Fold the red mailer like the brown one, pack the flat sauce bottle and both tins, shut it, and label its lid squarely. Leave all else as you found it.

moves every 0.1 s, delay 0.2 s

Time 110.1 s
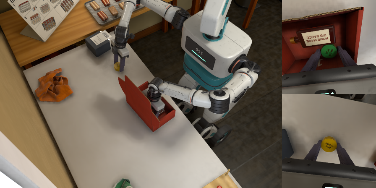C557 R456846524486598490554499416057e485778603 L501846435486599490561500421067e575761408

R500470500
R500465500
R500468500
R500475500
R500486500
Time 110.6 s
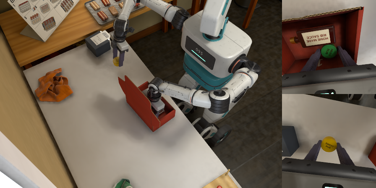C557 R456832524486598490554499416057e485775603 L501846435486599490561500421067e575761408

hold
hold
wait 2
L502486501
L504471503
L507458506
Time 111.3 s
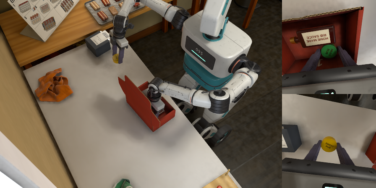C557 R456828524486598490554499416057e485774602 L502846435486599490561500421067e575760408

R500498500 L509452506500501500478e512475504
R500487499500499500500 L515455503500506502500
R503476495e499487494 L521464499500511505500
R512477479501499500500 L523478495501514506500
R519484464501498501500 L523489493501516506500
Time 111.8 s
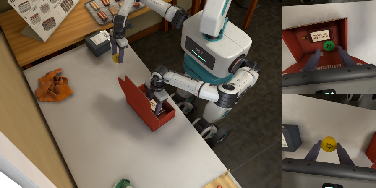C557 R457823523486598490555499416057e485771601 L509821437481598491554503416054e586750406

R523494456 L522495492501517507500
R525499454499498500500 L522496492501518507500
R525500454e492480461 L521496492501518507500
R524500454499499499500e494481458 L520496491501517507500
R524500454499498500500e496484456 L519495489501517507500
